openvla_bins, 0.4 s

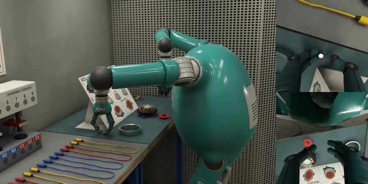R 141 -2 1691, 2 97 22, -50 21 -84, 28, tips 0 -23 146, 12 22 147, -12 22 147. L -168 187 1603, 2 97 23, -99 -1 14, 20, tips 0 19 145, 12 -17 146, -12 -18 146. Base. Camera 577, -3 -97 -24

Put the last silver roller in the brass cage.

128 128 128 128 128 128 57 128 128 128 128 128 128 128 128 128 128 128 128 128 128 128 22 128 124 129 128 131 128 128 130 128 128 128 128
